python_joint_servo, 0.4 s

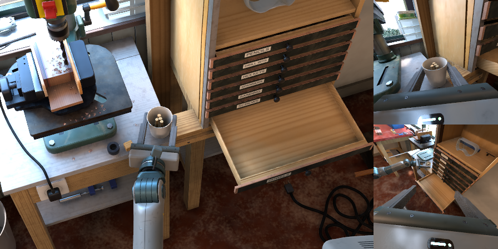R joints 2 75 40 132 -72 81 1, 447 -379 398, 57 52 -64, 68 -74 1, 128. L joints 21 9 -19 89 -154 28 -11, 798 82 44, 89 -41 -21, -42 -91 0, 68. Torso joints 690. Camera -92 366 1519, 49 -20 -85, -34 -94 2
right.servo_j([0.044, 1.304, 0.701, 2.304, -1.263, 1.418, 0.010])
right.gripper.move(0.128)
left.servo_j([0.367, 0.154, -0.339, 1.546, -2.680, 0.487, -0.186])
left.gripper.move(0.068)
torso.move(0.690)

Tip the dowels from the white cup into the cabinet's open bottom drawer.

left.servo_j([0.371, 0.168, -0.345, 1.573, -2.654, 0.511, -0.179])
left.gripper.move(0.066)
